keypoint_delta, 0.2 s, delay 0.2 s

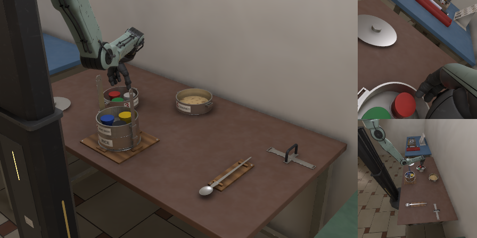R -284 898 1929, 9 99 -6, -72 11 68, 90, tips 20 3 149, 27 111 150, 5 115 150, -16 111 145. Base. Camera 999, -1 49 87, 100 2 0

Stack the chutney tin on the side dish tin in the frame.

R405512493549474559564502440t500516500i500483500m500482500r500482500 B500500500
